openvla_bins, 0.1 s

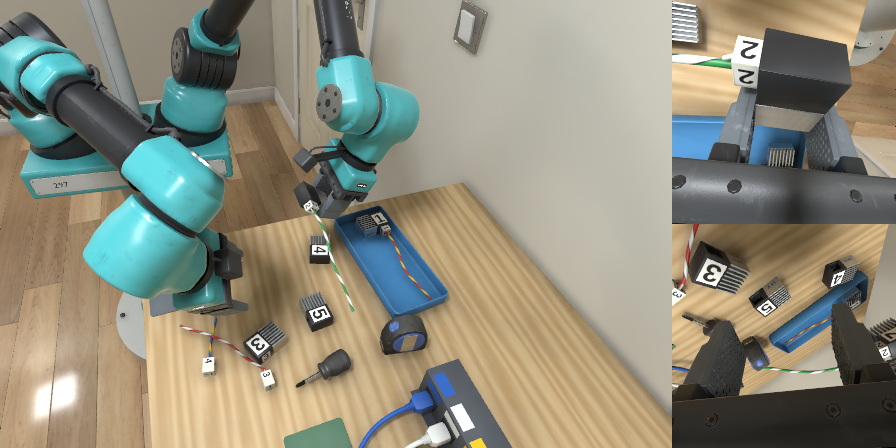R -151 81 608, 25 30 92, -16 -92 34, 68. L -19 -39 742, -48 66 58, -36 -75 55, 39. Camera 652, 5 -71 -70

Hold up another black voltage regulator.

134 142 135 110 110 110 185 142 130 135 135 143 113 81
